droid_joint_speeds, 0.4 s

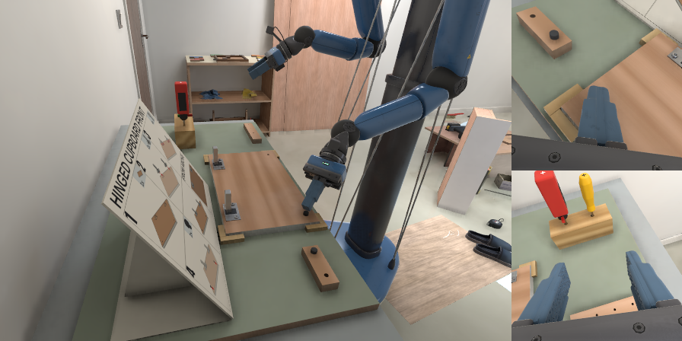R joints 1 -36 138 -18 -49 -159, 392 -273 266, 78 -24 -57, -30 -95 0, 64. L joints -4 -16 89 127 37 69, 467 294 68, 69 43 -58, 53 -85 1, 0. Torso joints 819. Base. Camera 821 769 483, -35 -80 -49, -92 38 4

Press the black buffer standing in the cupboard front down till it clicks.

[-0.01, 0.01, 0.00, -0.01, -0.01, 0.01, 0.32, 0.01, 0.02, -0.11, -0.09, -0.06, 0.11, 1.00, 0.000, 0.000, 0.000, 0.000]
